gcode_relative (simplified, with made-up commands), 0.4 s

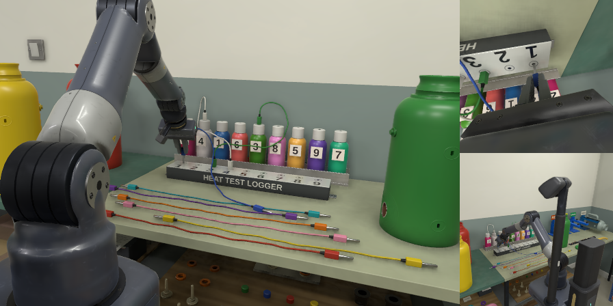R 722 140 93, 57 12 -81, -19 98 1, 12. Base. Camera -302 -375 375, 92 31 -25, 33 -94 2

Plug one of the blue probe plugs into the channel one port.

G91 G1 X-0.2 Y-0.1 Z-7.8 A0.0 B0.0 C0.0 S0.0
